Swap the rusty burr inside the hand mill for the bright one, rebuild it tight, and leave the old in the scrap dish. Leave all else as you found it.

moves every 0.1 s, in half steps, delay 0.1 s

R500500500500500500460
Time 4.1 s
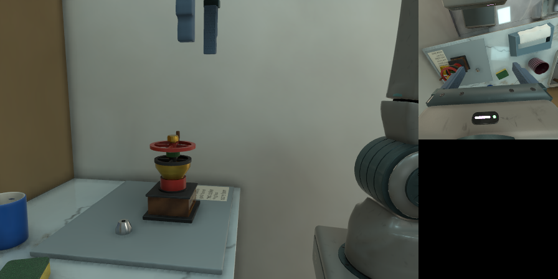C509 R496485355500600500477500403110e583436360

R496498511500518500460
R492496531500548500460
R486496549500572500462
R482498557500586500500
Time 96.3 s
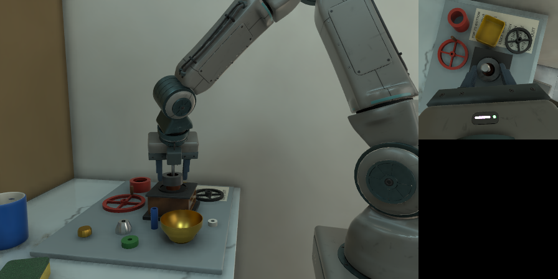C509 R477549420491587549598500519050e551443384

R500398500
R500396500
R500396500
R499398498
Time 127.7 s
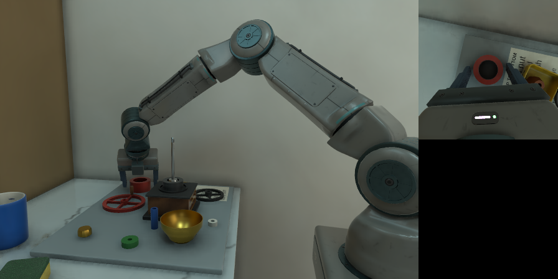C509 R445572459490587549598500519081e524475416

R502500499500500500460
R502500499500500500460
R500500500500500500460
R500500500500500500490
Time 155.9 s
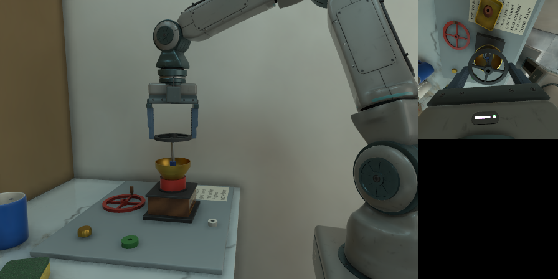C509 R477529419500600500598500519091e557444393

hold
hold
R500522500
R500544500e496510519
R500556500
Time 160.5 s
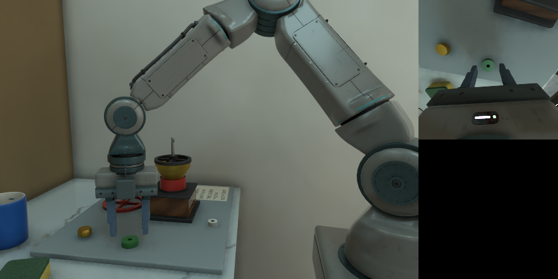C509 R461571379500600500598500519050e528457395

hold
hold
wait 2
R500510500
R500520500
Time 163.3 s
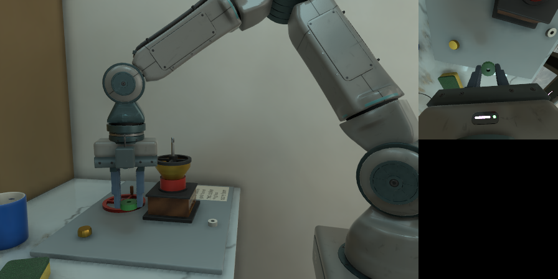C509 R461549379500600501598500519030e540449390

R506384516
R519406547
R533434579
R544464604
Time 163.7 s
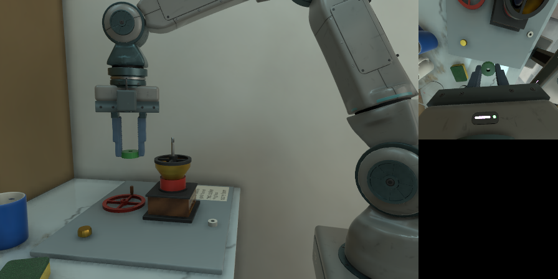C509 R463527385500600501598500519030e549444386

R546486613
R546498613
R544500607e526502528
R535500585500500500500
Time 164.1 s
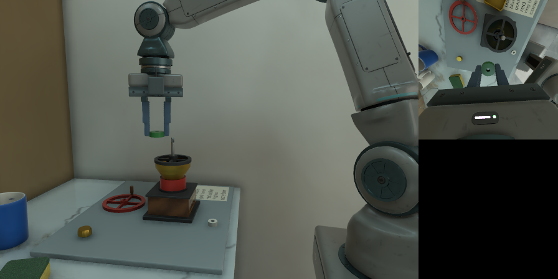C509 R472524408500600500598500519030e556443390

R525500560
R512500532
R503500510
hold
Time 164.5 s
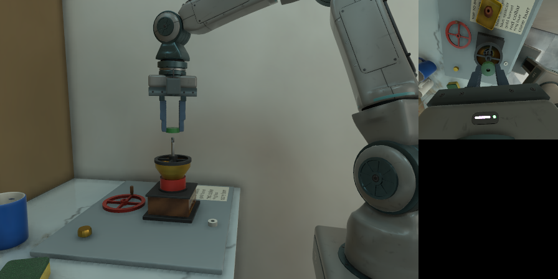C509 R477524419500600500598500519030e558443393

hold
hold
R500510500
R500518500
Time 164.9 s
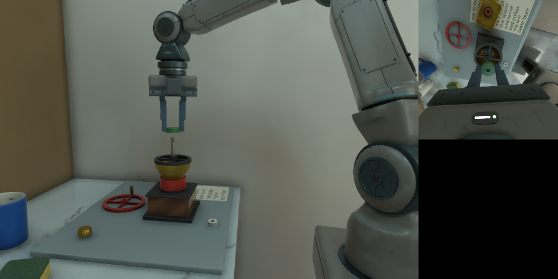C509 R477524419500600500598500519030e558444393

R500524500
R500522500
hold
R499504498
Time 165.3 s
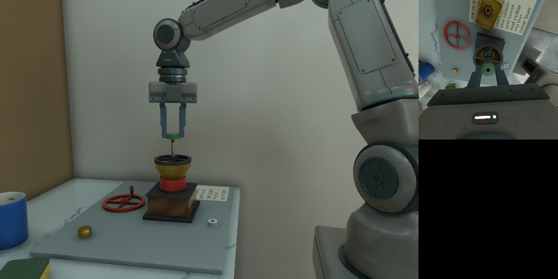C509 R477529419500600500598500519030e557444394

hold
R500500500
R501502502
R500516500
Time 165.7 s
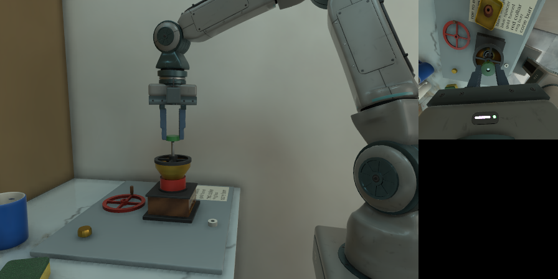C509 R477529419500600500598500519030e557444394

R500530500
R500538500
R500538500
R500532500
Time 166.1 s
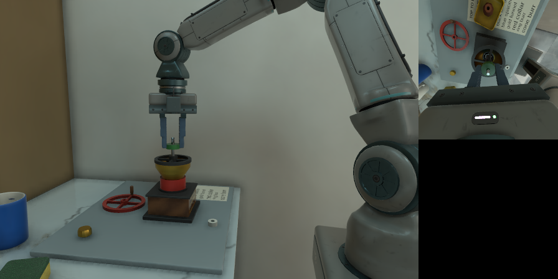C509 R477536419500600500598500519030e556445396

R500522500
R500512500
R500504500
hold
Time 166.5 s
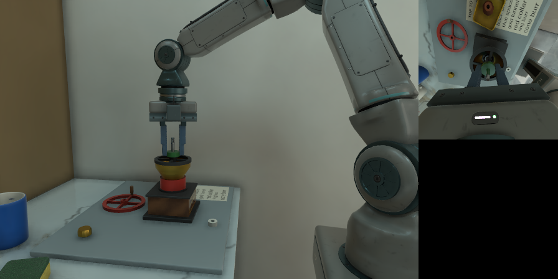C509 R477539419500600500598500519030e555446397

hold
R500504500500500500516
hold
hold
hold
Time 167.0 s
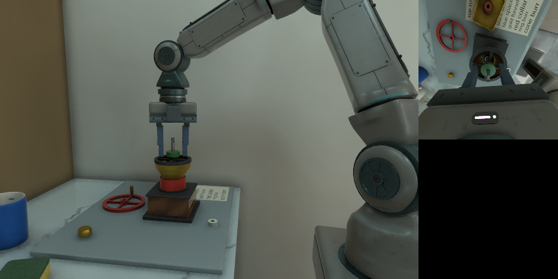C509 R477539419500600500598500519046e555446397

R500486500
R500462500
R502436499
R506420495
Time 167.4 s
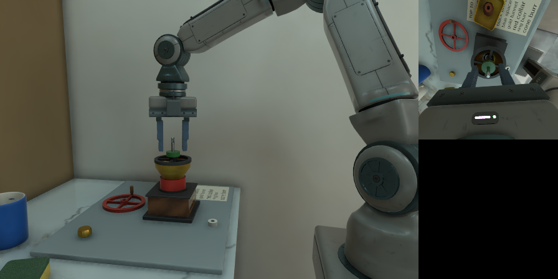C509 R477532419500600500598500519046e556445394

R520434486500500500491
R542466469
R563506454
R577538445
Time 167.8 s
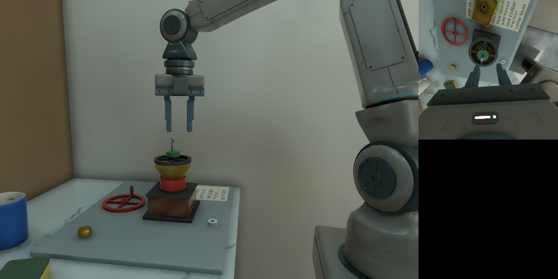C509 R483524415500600500598500519037e561441387

R575566447
R565588456
R548604467
R533614477
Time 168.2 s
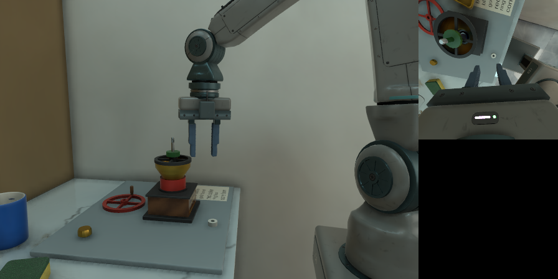C509 R498542404500600500598500519037e567437373

R523616483
R515618490
R509602495
R503578497e464526562
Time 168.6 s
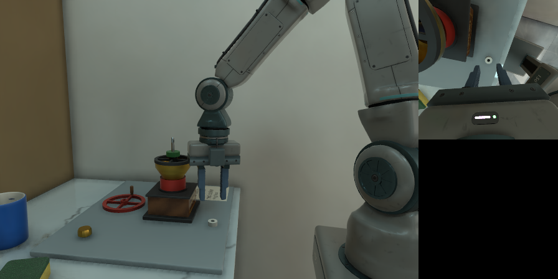C509 R502565402500600500598500519037e560441388

R500546497
R500520500
hold
hold
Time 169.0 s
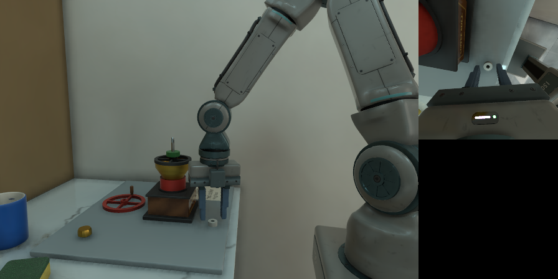C509 R502571401500600500598500519037e557444393

hold
hold
hold
R498498501
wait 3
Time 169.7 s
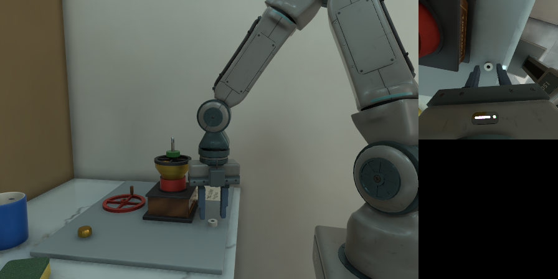C509 R502571402500600500598500519037e557444393

R502510499
R502520499
R500522500
R500514500
R500506500
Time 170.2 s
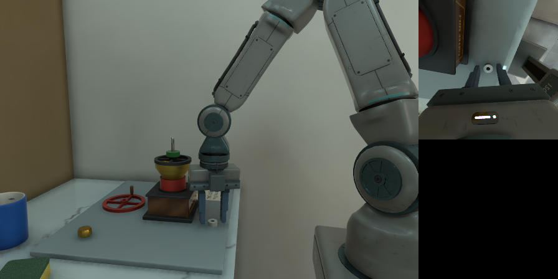C509 R502574401500600500598500519037e554445395

R500502500
hold
R500500500500500500462
hold
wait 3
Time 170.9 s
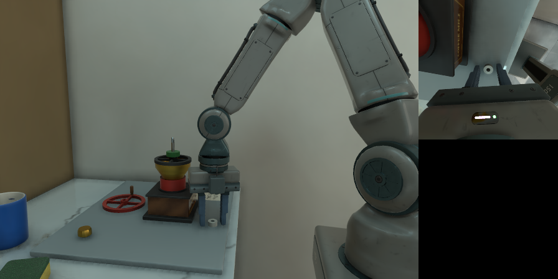C509 R502575401500600500598500519037e554445395

hold
hold
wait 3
R500474500
R500444500
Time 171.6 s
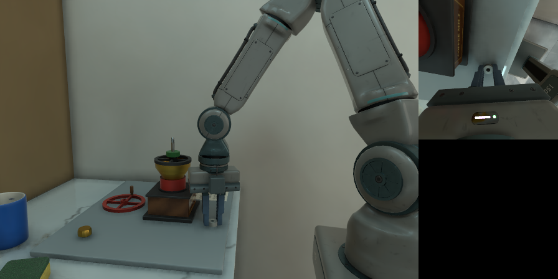C509 R502575401500600500598500519020e555445394

R502410499
R502390499
R502378499
R499376498
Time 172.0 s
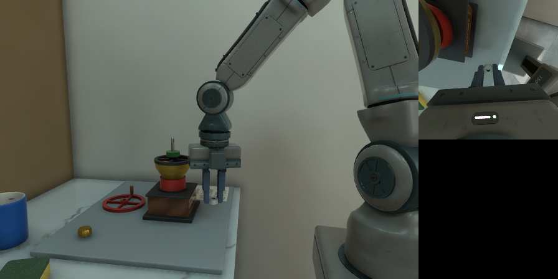C509 R502555402499600500598500519020e566438377

R494376502
R485380510
R458404531
R429434552
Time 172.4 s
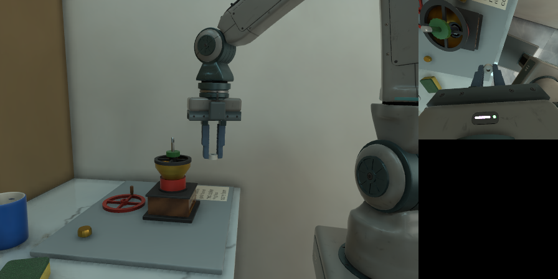C509 R500530403499600501598500519020e570436365

R409468569
R408490570
R423500555
R444502539
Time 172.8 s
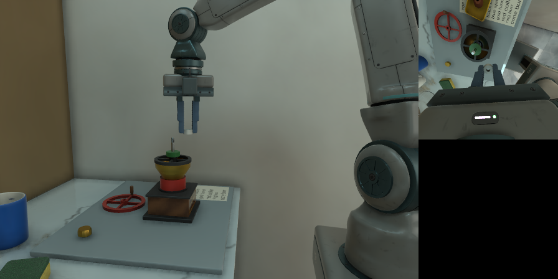C509 R482524416500600500598500519020e561442389

R471502519
hold
R501500502
hold
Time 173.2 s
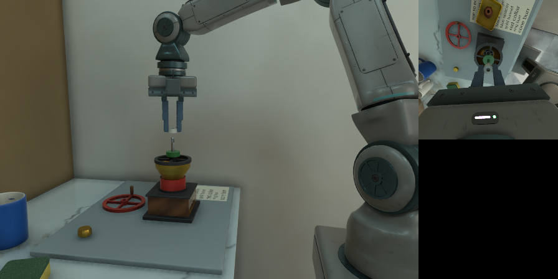C509 R477524419500600500598500519020e558443393

R500502500
R500508500
R500516500
R500522500
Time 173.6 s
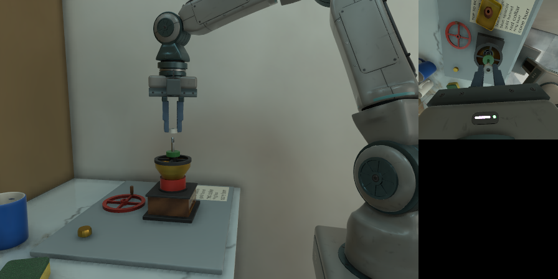C509 R477525419500600500598500519020e558444393

R500522500
R500514500
hold
hold
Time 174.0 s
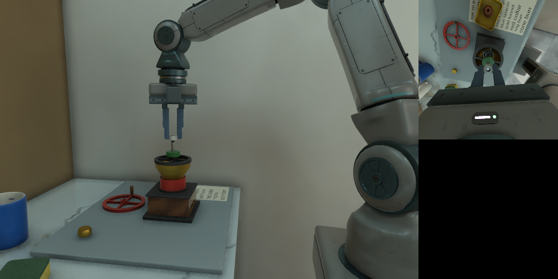C509 R477529419500600500598500519020e557444394

hold
R500520500
R500540500
R500540500e494510521
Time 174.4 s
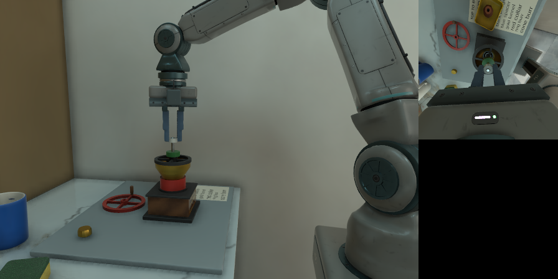C509 R477533419500600500598500519020e556445395

R500526500
R500512500500500500500
R500504500
hold
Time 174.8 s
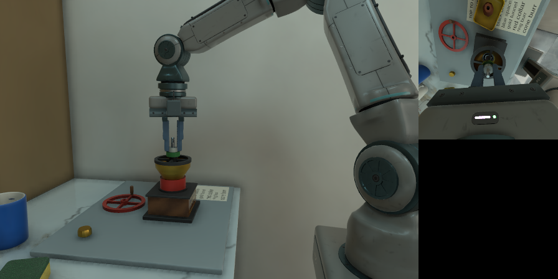C509 R477536419500600500598500519020e556446397

hold
R500502500500500500515
hold
hold
hold
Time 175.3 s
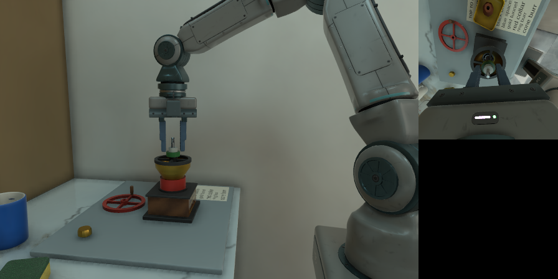C509 R477536419500600500598500519035e556446397

R500486500
R500464500
R496442501500498500500
R490426503500496500500
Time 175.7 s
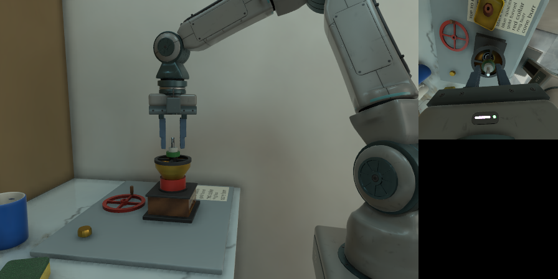C509 R477533419500600500598500519035e557445396

R467438510500486500509
R435470519500474500500
R410510527499466498500
R400536530499462498500
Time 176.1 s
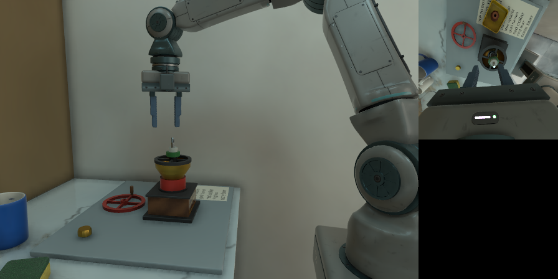C509 R467521422500600500595500532044e549450402

R405558528500464500500
R417578523501468502500
R433594520501474502500
R450606516501480502500
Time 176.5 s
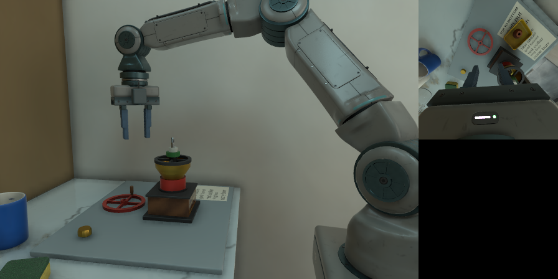C509 R449534427500600500584500554044e533465412

R467612510501486502500
R481612506
R490596503500496500500
R494572502
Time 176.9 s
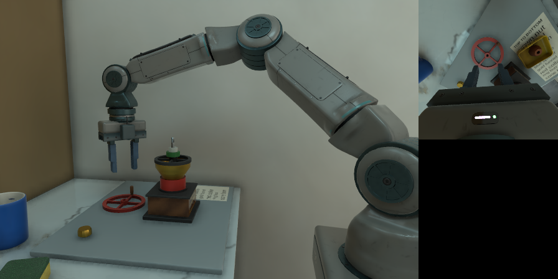C509 R442554429500600500579500561044e527473416

R497544500
R500518500501500502500
hold
R500500500
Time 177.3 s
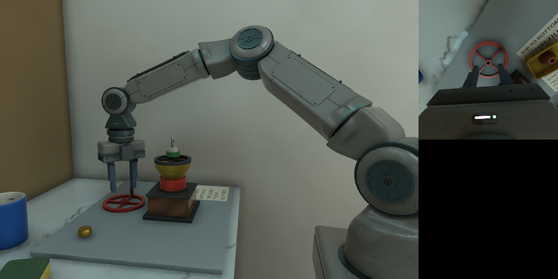C509 R442565429500600500579500562044e524477418

R500500500
R500510500e501508507
R500526500
R500540500
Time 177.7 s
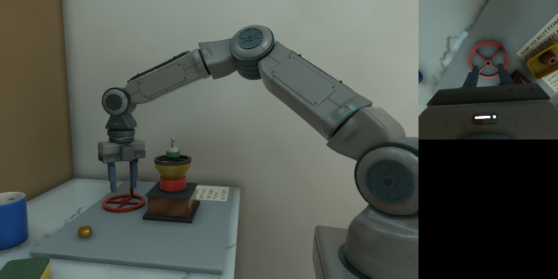C509 R442566429500600500579500562044e524478419

R500542500
R502534499
R500524500
R500512500
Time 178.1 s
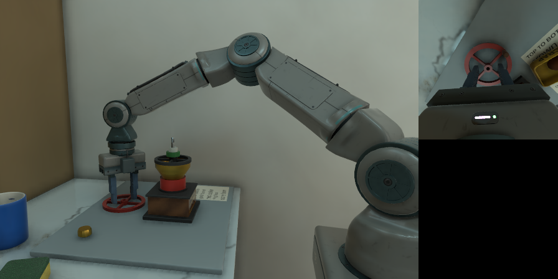C509 R442574429500600500579500562044e522481420

hold
hold
R500498500500500500460
R500498500500500500460
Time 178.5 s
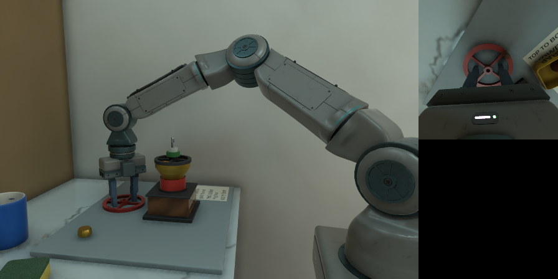C509 R442575429500600500579500562043e522481420

R500500500500500500471
hold
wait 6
R502472499
R502438499
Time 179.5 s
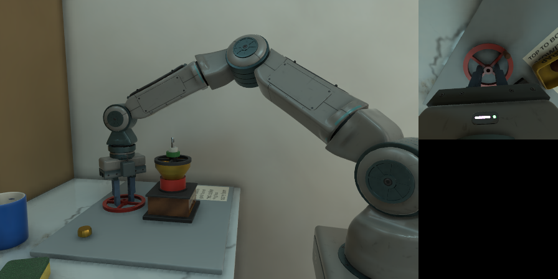C509 R442575429500600500579500562027e523481420

R500400500
R500380500
R500366497
R507366496
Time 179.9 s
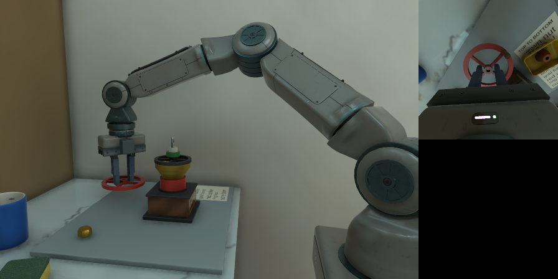C509 R442554429500600500579500562027e527472415

R525372492
R547382487
R578404478e579432475
R603430470
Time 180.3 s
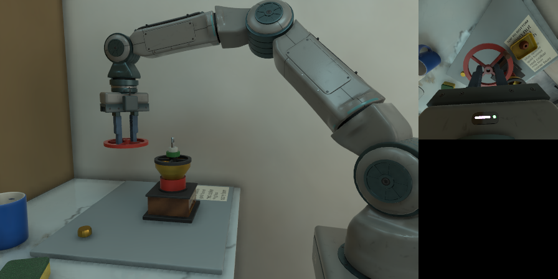C509 R449528427500600500579500562027e538460410

R618460466
R617482464
R589508472
R557524483
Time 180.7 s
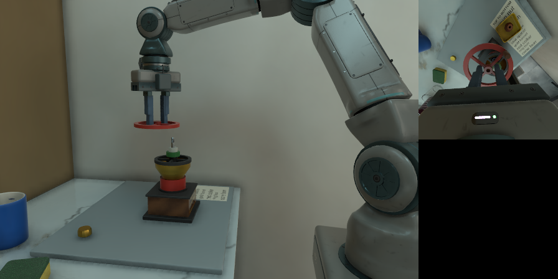C509 R472521420500600501579500562027e557446399

R526524494
hold
hold
hold
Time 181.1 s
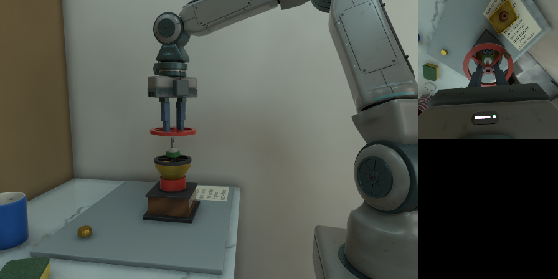C509 R477524419500600500579500562027e559445397

R498508501
R498516501
R498522501
R500520500
